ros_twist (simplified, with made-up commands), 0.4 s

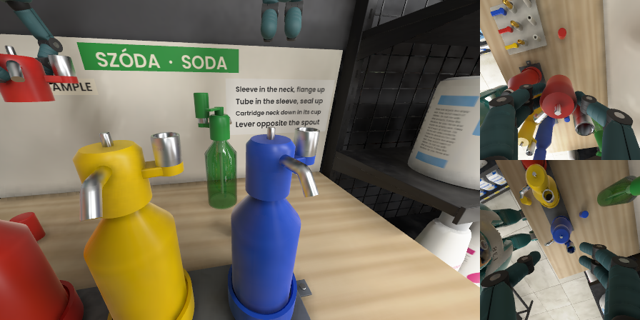R 369 -33 365, -1 1 -100, 98 -18 -1, 59, tips 0 -39 145, 12 38 147, -12 37 147. L 478 310 326, -1 0 -100, 99 -11 -1, 41, tips 0 29 144, 12 -29 146, -12 -30 146. Base. Camera 203 1 301, 93 -1 -37, -1 -100 0

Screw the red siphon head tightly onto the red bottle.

right_twist: {linear: {x: 0.000, y: 0.000, z: 0.000}, angular: {x: 0.00, y: 0.00, z: 0.00}}
right_gripper: {position: 0.060}
right_thumb: {thumb_x: 0.000, thumb_y: 0.000, thumb_z: 0.000}
right_index: {index_x: 0.000, index_y: 0.000, index_z: 0.000}
right_middle: {middle_x: 0.000, middle_y: 0.000, middle_z: 0.000}
left_twist: {linear: {x: 0.000, y: 0.001, z: 0.000}, angular: {x: 0.02, y: -0.02, z: 0.00}}
left_gripper: {position: 0.026}
left_thumb: {thumb_x: 0.000, thumb_y: 0.000, thumb_z: 0.000}
left_index: {index_x: 0.000, index_y: 0.000, index_z: 0.000}
left_middle: {middle_x: 0.000, middle_y: 0.000, middle_z: 0.000}
cmd_vel: {linear: {x: -0.087, y: -0.115}, angular: {z: 0.142}}
